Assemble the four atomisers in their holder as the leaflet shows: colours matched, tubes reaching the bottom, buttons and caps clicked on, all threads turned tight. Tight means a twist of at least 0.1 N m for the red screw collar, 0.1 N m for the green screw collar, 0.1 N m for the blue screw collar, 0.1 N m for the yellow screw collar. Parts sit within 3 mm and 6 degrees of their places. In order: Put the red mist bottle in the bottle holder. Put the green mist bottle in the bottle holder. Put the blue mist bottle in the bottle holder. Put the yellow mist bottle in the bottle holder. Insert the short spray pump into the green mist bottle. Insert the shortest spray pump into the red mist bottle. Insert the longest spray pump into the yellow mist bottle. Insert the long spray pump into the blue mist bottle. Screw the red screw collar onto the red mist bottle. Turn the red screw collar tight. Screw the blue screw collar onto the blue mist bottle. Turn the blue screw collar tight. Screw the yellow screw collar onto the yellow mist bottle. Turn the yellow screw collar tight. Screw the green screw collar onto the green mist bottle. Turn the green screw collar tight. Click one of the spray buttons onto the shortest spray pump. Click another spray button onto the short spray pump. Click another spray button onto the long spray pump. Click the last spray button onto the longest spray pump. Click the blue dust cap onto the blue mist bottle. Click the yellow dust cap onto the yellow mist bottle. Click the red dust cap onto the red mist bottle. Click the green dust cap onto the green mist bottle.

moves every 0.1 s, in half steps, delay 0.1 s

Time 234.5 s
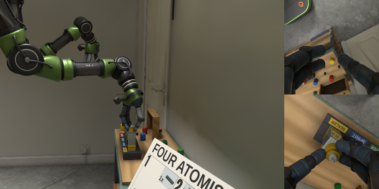C509 R492573501500600500427500568014t500484644i512514645m488516646e404509470 L434527603500600500544500590017t500518645i512483647m488484646e358517561

hold
hold
R499500497500510500500i500485494m500478490
R499500497500520500500
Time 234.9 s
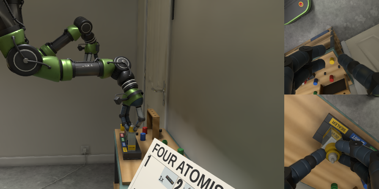C509 R492573501500600501424500565014t500484644i512514645m488516646e404509469 L434527603500600500544500590017t500518645i512483647m488484646e358517561

R499498497500528500500
R498498499500528500500
R498498499500520500500
hold
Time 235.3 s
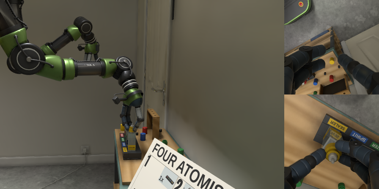C509 R492573501500600501434500575014t500484644i512513645m488516646e406508471 L434527603500600500544500590017t500518645i512483647m488484646e358517561

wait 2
Rt500516494i500489496m500483493
Rt500506498i500496499m500494498
Rt500499500i500501500m500501500
Rt500498500i500502500m500502500
